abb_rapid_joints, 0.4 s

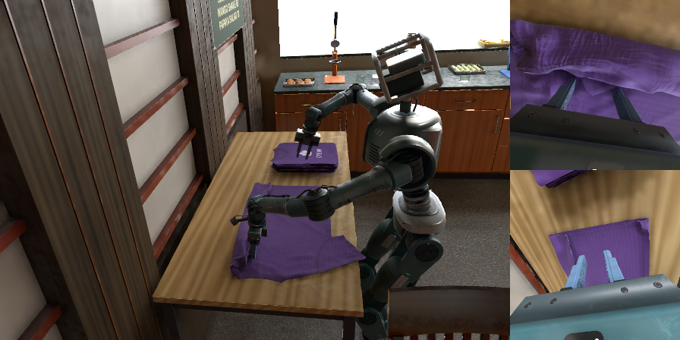R joints 97 73 -102 125 -103 76 -37, 414 -296 983, 26 0 -97, -97 -2 -26, 33. L joints 77 29 -103 68 81 -63 43, 575 198 817, 13 0 -99, 1 -100 0, 70. Torso joints 426. Base. Camera 296 1410 1811, 18 -87 -46, -98 -16 -7
T_ROB_R: MoveAbsJ [97.2,72.8,-101.6,124.8,-103.0,75.7,-37.0], vmax, fine, tool0;
T_ROB_R: g_MoveTo 32.7;
T_ROB_L: MoveAbsJ [77.1,29.2,-102.6,67.6,80.7,-62.8,43.3], vmax, fine, tool0;
T_ROB_L: g_MoveTo 69.7;
Set_torso [426.4];
Set_base [0.0,0.0,0.0];

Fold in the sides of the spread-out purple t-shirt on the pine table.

T_ROB_L: MoveAbsJ [77.1,29.1,-102.6,67.6,80.7,-62.8,43.3], vmax, fine, tool0;
T_ROB_L: g_MoveTo 63.8;
Set_base [-0.1,0.0,0.0];
